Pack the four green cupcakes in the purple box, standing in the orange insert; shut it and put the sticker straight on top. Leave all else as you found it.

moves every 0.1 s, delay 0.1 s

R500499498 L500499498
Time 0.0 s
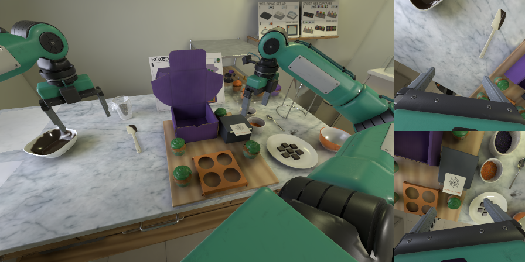C540 R556583372501600500579499561110e628569330 L418578344500600500579500562110e382535258 E462540

R500497498 L500497498
R500491499e499491501 L500492498e501494502
R499484499e499483501 L500485498e501486502
R499479498e500477500 L500479498e501480502
R500474497e500475501 L500475498e502478502
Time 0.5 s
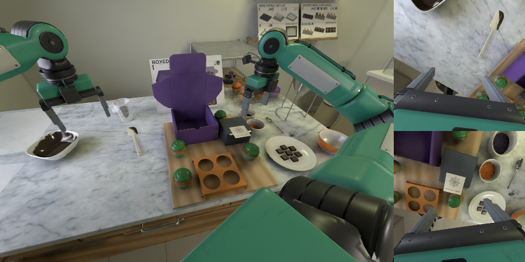C540 R556583372501600500579499561110e628569330 L419578344500600500579500562110e382535258 E462540

R500470498e499473502 L500470499e503476502
R500473499e499475502 L500473499e502477502
R500476499e499476501 L499476498e502478502
R500478498e500478500 L499479498e501480501
R500479498e500478500 L499479498e501481502
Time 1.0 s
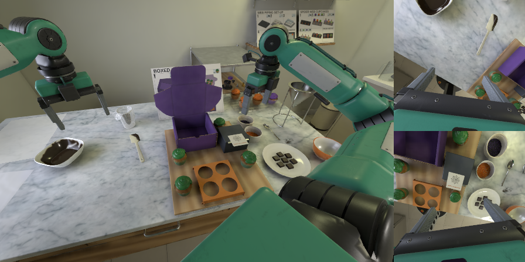C540 R556581372501600500579499561110e628568330 L418576344500600500579500562110e383534258 E462540

R500478498e500477501 L500478498e501480502
R500477498e499476501 L500477498e502479502
R500479498e500478501 L500479498e502481502
R500481499e499481501 L500481498e501483502
R500483499e500481500 L500484499e500483502
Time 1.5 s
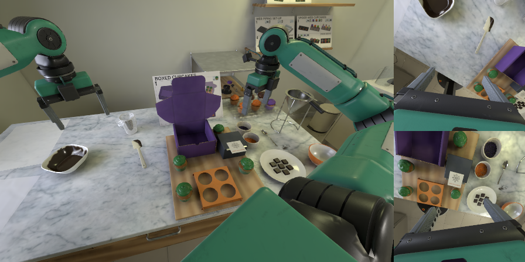C540 R556581372501600500579499561110e628568330 L419576344500600500579500562110e383535258 E462540

R500489498e501484499 L500489499e500487502
Re500492500
R499498498
hold
hold
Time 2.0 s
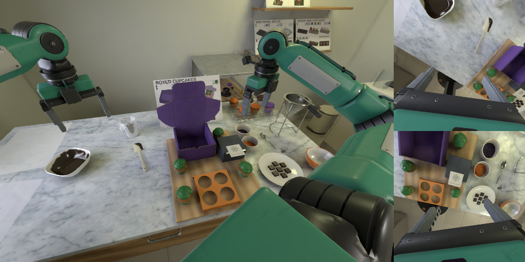C540 R556583372501600500579499561110e628568330 L419578344500600500579500562110e382536258 E462540

hold
B500499498
B500494489
L500499498 B500487475
B500479460
B500472447
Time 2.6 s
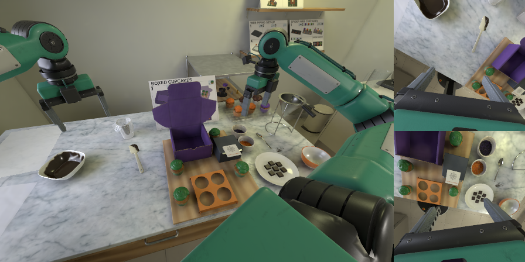C540 R557582373501600500579499561110e634569329 L419578344501600500579499562110e386536263 E462540

B500467437
B500464432
B500464432
B499466434
B499470441
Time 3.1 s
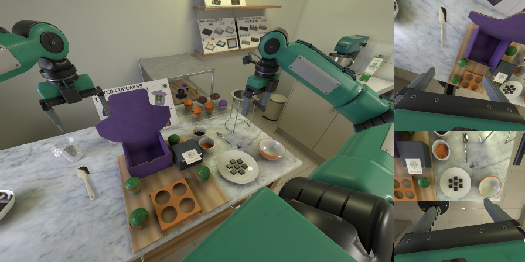C540 R556583372500600500579500561110e632569327 L419578343500600500579500562110e384535261 E462540

B500475452
B500483467
B500491482
hold
hold
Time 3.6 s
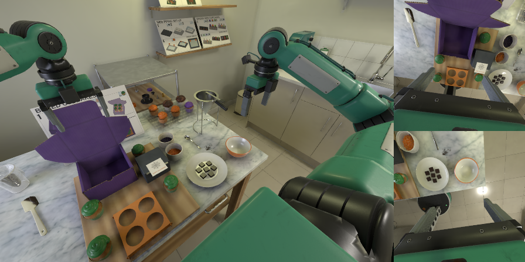C540 R555583372500600500579500561110e627568329 L418578343500600500579500562110e380536257 E462540

hold
hold
hold
hold
hold
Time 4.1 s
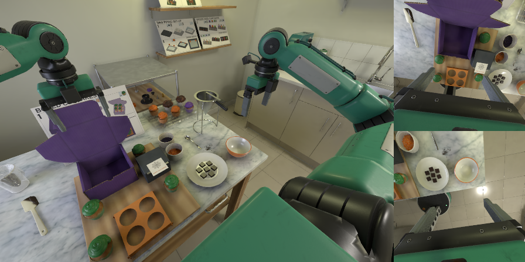C540 R556583372501600500579500561110e628569329 L419578344500600500579500562110e382536258 E462540

hold
hold
hold
E510502
E535507
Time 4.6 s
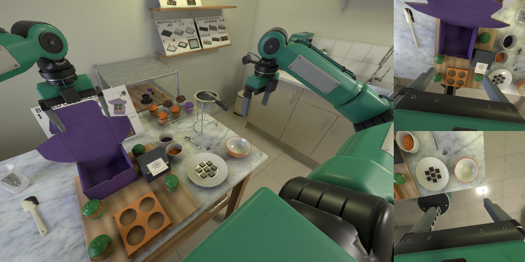C540 R556583372501600500579499561110e629568329 L419578344500600500579500562110e383536258 E463540

E568514
E597520
E611523
E607522
E584517
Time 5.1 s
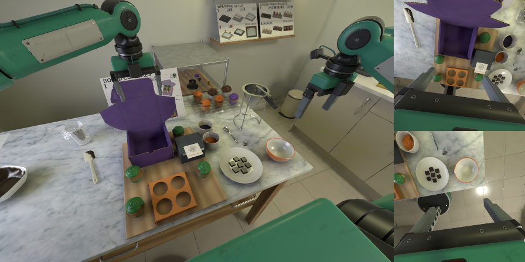C545 R611581338501600500597499523110e660566270 L474576369500600500597500524110e406534306 E487545

hold
hold
hold
hold
hold
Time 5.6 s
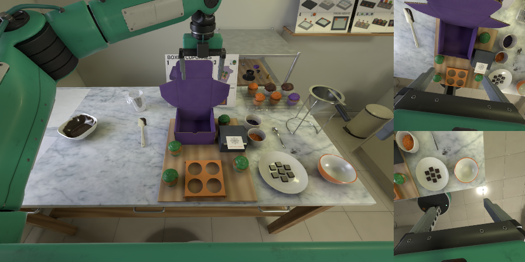C548 R634580311501600500600499500110e665565233 L507575372500600500600500501110e426533326 E500548

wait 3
R499500499
R499501498
R499504498500501501500
R499506498500502502500
R499508499500502502500
R498511499500502503500e499509499
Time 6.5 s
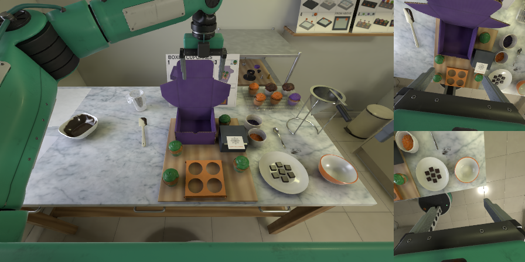C548 R634582311499600500600501499110e665567232 L507575372500600500600500501110e426533326 E500548

R497514499500502504500e499514498
R496515499500503504500e499514498
R494518500500503504500e498515500
R492520501500502505500e498516499
R490522502500502506500e497519500
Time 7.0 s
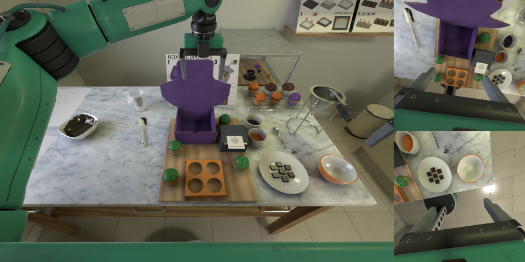C548 R632592311491600500599509494110e664576231 L507575372500600500600500501110e426533326 E500548

R486524503500502506500e496522503
R482524506500501507500e495523507
R479526507500501507500e494524509
R475526509500500508500e493524511
R469526510500499508500e492525514
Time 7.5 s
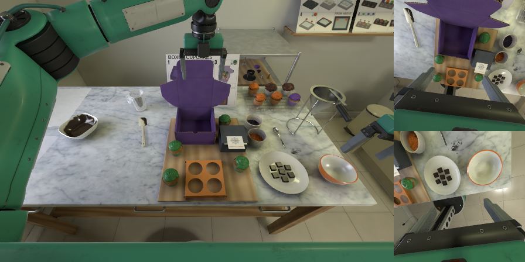C548 R623606315479598499597521491110e661590234 L507575372500600500600500501110e426532326 E500548

R464524512500498508500e490526518
R459523514500497508500e488528523
R455521515501496508500e487526526
R450519515501495507500e486524529
R446515515501493507500e484521533
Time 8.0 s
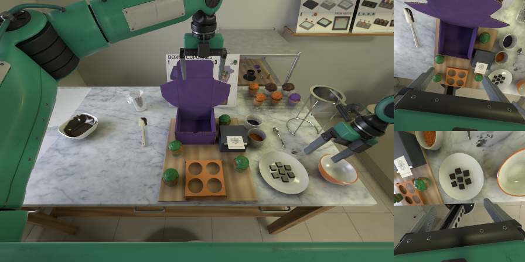C548 R602619322465593497593535497110e654604246 L507575372500600500600500501110e426532326 E500548

R441512514501492506500e482519537
R439509513501492506500e481516539
R437506511502490505500e480512541
R437503508502489503500e478508544
R437500504503489502500e477504544
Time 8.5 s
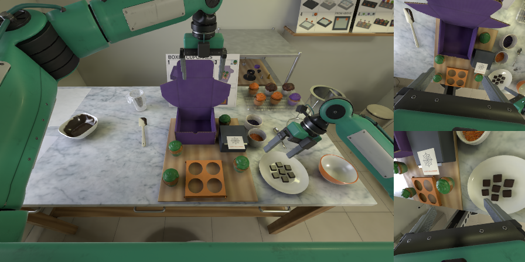C548 R570626330457590491589544513110e644611268 L507575372500600500600500501110e426532326 E500548

R438499501503489501500e477499544
R440498498503488500500e477494544
R443498495503488499500e476490543
R447498493504488498500e476486542
R453499491504489496500e476482540
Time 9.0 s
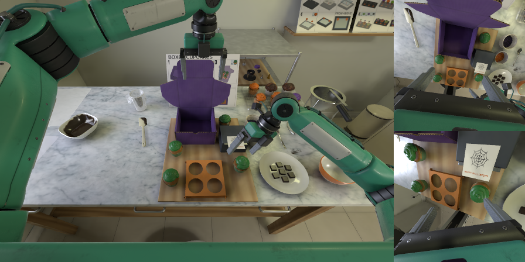C548 R538626330460591486584542534110e631607291 L507575372500600500600500501110e427532326 E500548

R458500489504489495500e476479538
R463501488505489495500e477478534
R468503488505490494500e478475532
R474504489505491493500e479473529
R479505489505491493500e480471526
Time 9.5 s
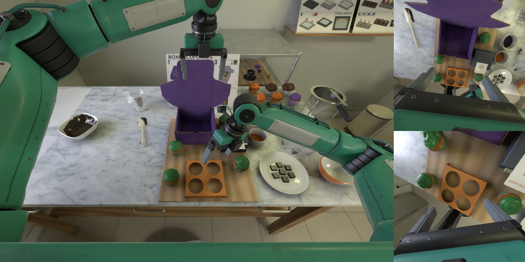C548 R518627324473595487579530554110e619594310 L508575372500600500600500501110e427532326 E500548

R484505490504492493500e481473522
R489506492504493493500e482474519
R492506493505494493500e484475516
R495506494505494493500e485476514
R497505495504495494500e485476512
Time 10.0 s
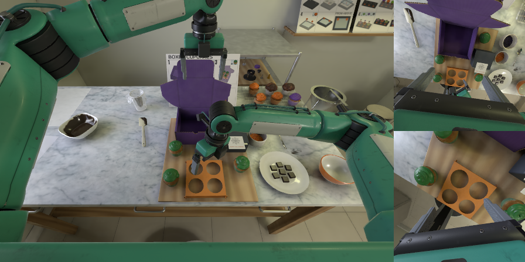C548 R511631320488599493574514566110e609579320 L508575372500600500600500501110e427532326 E500548

R499505497503496494500e489481509
R500504498503497495500e490483507
R501504498503498496500e492486505
R502503498502498496500e494490504
R502501499502498497500
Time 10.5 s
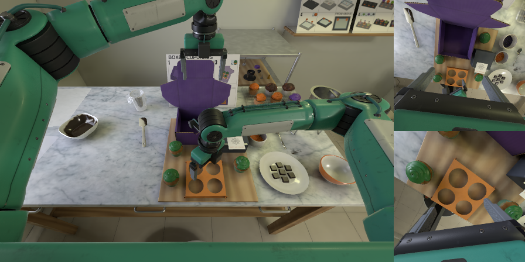C548 R511635319498600499570503571110e604571323 L508575372500600500600500501110e427533326 E500548

Re497493502
R500500499
hold
hold
hold
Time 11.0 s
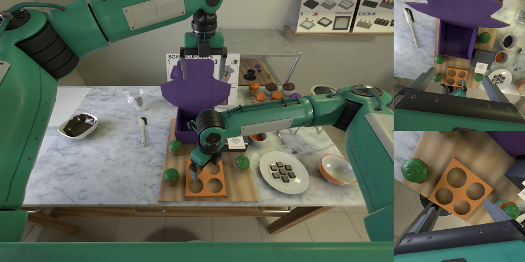C548 R512634320500600500569500572110e603568324 L508574372500600500600500501110e427532326 E500548

hold
hold
R499499498
R499498498
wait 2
R500501499500500499496 L498500498500500500496
R500511499 L491508495502503500500
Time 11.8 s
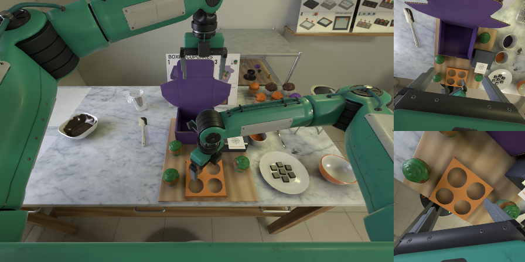C548 R512634319500600500569500572109e603568324 L507574372500600500600500501109e427532326 E500548

R500522499500501500496 L482517491504505499496
R500528499 L474525487505507498500
R500529499500500500496 L469529484506509498496
R500527499 L467531483506510498500e457516491
R500525498501500500496 L467532483506510499496e457515488
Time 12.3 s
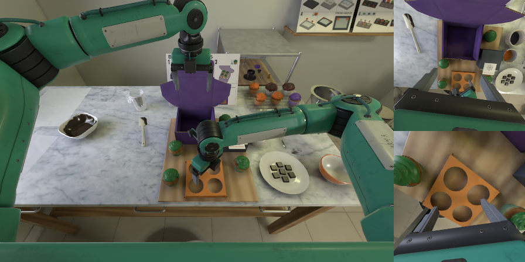C548 R512647319500600499570500572098e603577323 L496587366503600508599498489098e407539323 E500548

R500522498 L468532483506510499500
R500518499500501500496 L468532483506510498496
R501510499 L468532484506509498500
R500502499500500500496 L468532484506509499496
L469532483506510499500
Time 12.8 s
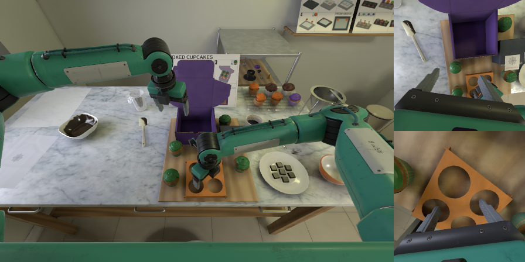C548 R513657319500600500570500571086e602582323 L478605357509598519595498470086e384550313 E500548

R500499499501500500496 L469531483506510498496e464519474
L470530484506509498500e466516472
R501499499500500500496 L472528484506509499500e469515472
L478522488505507499500
R501499500500500500496 L485515492503505499500
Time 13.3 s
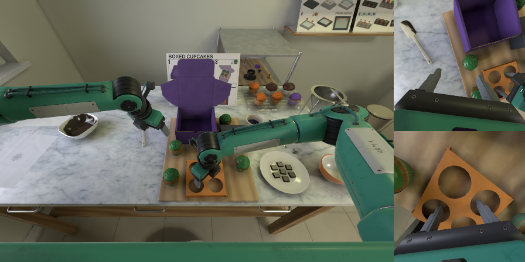C548 R513656320500600500570500571078e603581323 L462621349515595528588500453082e367558298 E500548

L493508495
R501499499500500500496
R501499499
R501499499500500500496
hold
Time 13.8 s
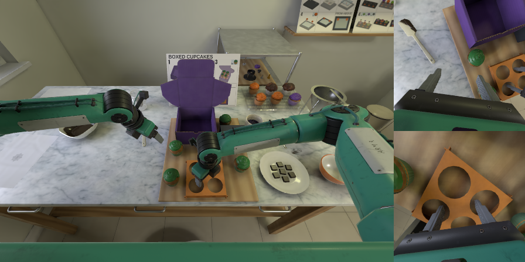C548 R513656320500600500570500571066e602581323 L459624348517594529587500451082e364560296 E500548

R500499499500500500496
L502498498
R501500499500500500496
hold
R501499499500500500496
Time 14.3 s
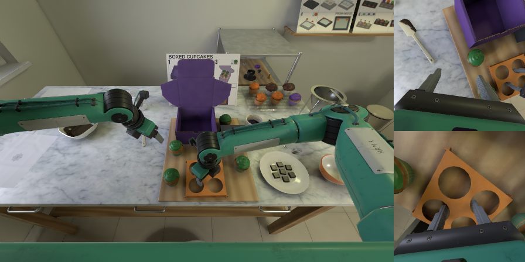C548 R513656320501600500570500571058e602581323 L459624347517594529587500451082e365560296 E500548

hold
R500499499500500500496
hold
R501499499501500500496
hold
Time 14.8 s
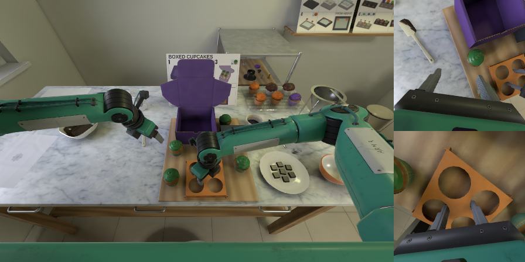C548 R512656320501600500570500571046e602581323 L459624347517594529587500451082e365560296 E500548

R501500499500500500496
hold
R501499499500500500496
R501490499
R500477499e502486502
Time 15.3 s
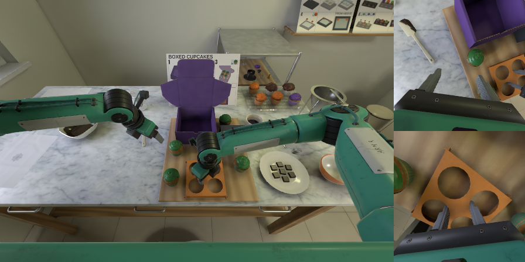C548 R513656320501600500570499571043e602580323 L459624347517594529587500451082e365560296 E500548

R500464499e502477503
R500456499e503474503
R500453504e504475502
R498454511e502476502
R496465525e497480503
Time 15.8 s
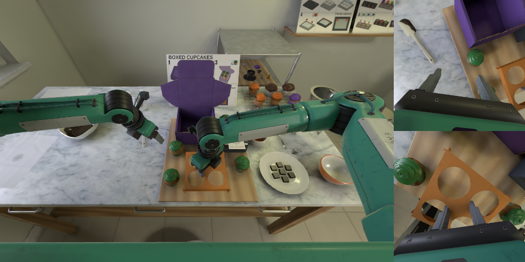C548 R512636321501600500570499571043e604568324 L459625347517594529587500451082e365560296 E500548

R493482538e493489504
R492493546e488496505 L508502499
R492497549e487498505 L519506499e514504516
R492500548e486501505 L529510499
R493500548e481501506 L535511499
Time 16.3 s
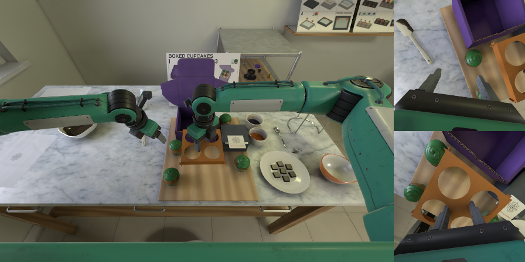C548 R508627344501600499570500571043e598564327 L465626347517594529587500451082e370561302 E500548

R493502548e480502506 L531513498
R492500548 L523508499501500500500
R492500544 L513504499
R492500539502501501496 L506500497
R496501539
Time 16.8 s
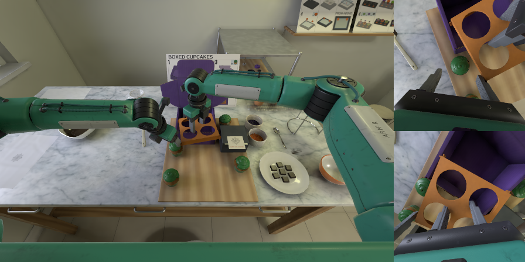C548 R503628367501600497567501574046e586565330 L476631349516594532588501453078e378564309 E500548

R499502540504507501496
R499504529502505500496
R500504523502503500500e484502502
R500503514502502500496e488500502
hold
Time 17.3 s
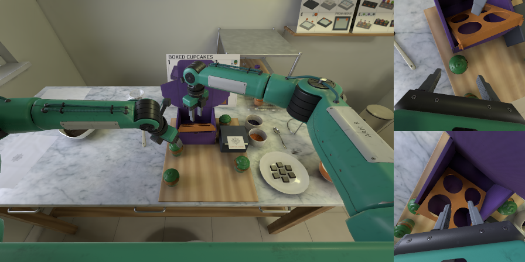C548 R503631384501600499570500572036e578567331 L477632347517594530587500451082e379564309 E500548

R501500499501501500496
hold
R502499499500500500496
hold
R501499499500500500496
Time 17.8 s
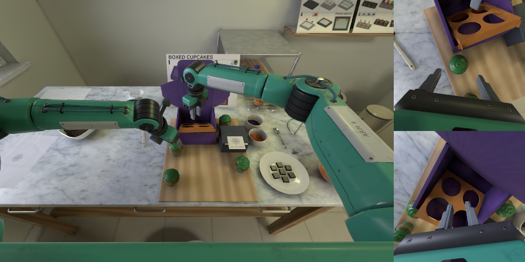C548 R503630385501600500570499571028e578566331 L477632347517594530587500451082e378564309 E500548

hold
R501499499500500500496
hold
R501499498500500500496
hold
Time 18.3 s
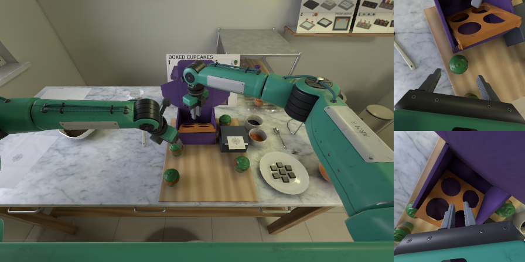C548 R503631385501600500570500571016e578566331 L477632347517594530587500451082e378564309 E500548

R501499499500500500496
hold
R501499499500500500497
hold
R501499499500500500497
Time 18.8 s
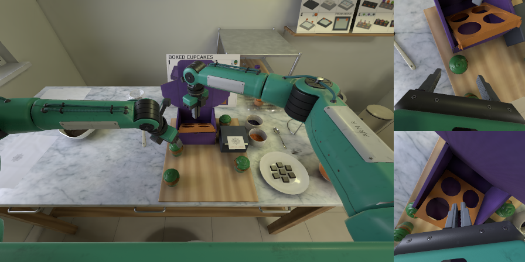C548 R503631385501600500570500571008e577566331 L477632347517594530587500451082e378564309 E500548

hold
R500499498501500500534
R500500499501504500500
R501501500500509501500
R502503500499513501500
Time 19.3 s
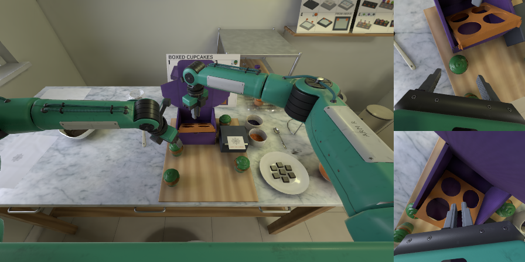C548 R502631385501600500573499568032e577567331 L477632347517594530587500451082e378564309 E500548

R502505500499516500500
R501505500500517500500
R501504500500517500500
R501504500500517500500
R501505500500518500500e496503500
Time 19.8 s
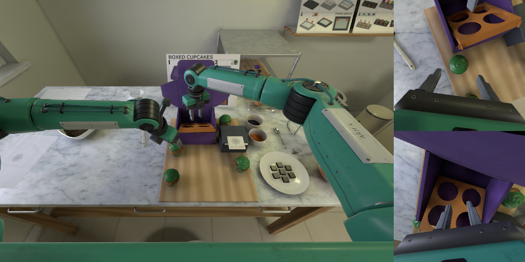C548 R503634386501600499590500543034e577569331 L477632347517594530587500451082e378564309 E500548

R502505501500518500500e496503500
R502504501500517500500e496504500
R501504500500516500500e496504500
R501505499500515500500e495504501
R501509500500511500500e495506500
